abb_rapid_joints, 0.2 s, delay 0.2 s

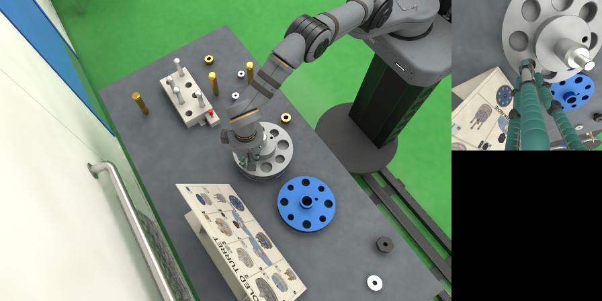R joints 15 -28 63 56 -20 71 62, 692 70 114, 0 0 -100, -93 -37 0, 29. Torso joints 819. Base. Camera 877 462 1122, -12 -42 -90, -86 49 -11
MoveAbsJ [14.7,-27.6,63.3,56.2,-19.9,71.2,61.5], vmax, fine, tool0;
g_MoveTo 29.0;
Set_torso [818.6];
Set_base [0.0,0.0,0.0];

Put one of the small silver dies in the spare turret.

MoveAbsJ [16.0,-29.3,63.3,58.7,-18.9,68.1,62.9], vmax, fine, tool0;
g_MoveTo 20.0;
